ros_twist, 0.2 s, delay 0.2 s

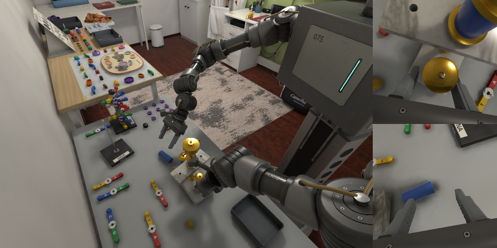R 625 -199 66, 57 22 -79, 37 -93 0, 70. L 546 63 71, 20 -35 -91, -86 -51 0, 54. Camera 687 383 727, -20 -69 -69, -95 30 -3

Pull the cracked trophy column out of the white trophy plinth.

right_twist: {linear: {x: -0.035, y: 0.006, z: -0.018}, angular: {x: 0.01, y: -0.01, z: -0.62}}
right_gripper: {position: 0.070}
left_twist: {linear: {x: 0.000, y: 0.000, z: 0.000}, angular: {x: 0.00, y: 0.00, z: 0.00}}
left_gripper: {position: 0.054}
